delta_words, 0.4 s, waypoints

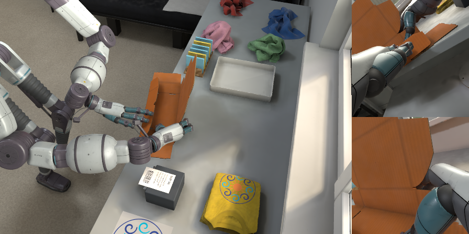R -12 1071 894, 5 58 82, 98 -17 6, 90, tips 23 3 153, 30 113 155, 6 113 154. L -223 1127 936, 37 93 4, -93 36 9, 38, tips 72 -128 92, 38 -177 120, 6 -196 116. Base. Camera 1830, 0 75 66, 100 0 0

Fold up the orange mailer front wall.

R down 13 tipnear 1 tipright 2 open 1t474500495i500500500m500500500 L right 3 down 11 near 1 tipleft 1 close 14t500500500i500501500m501507510 B500500500
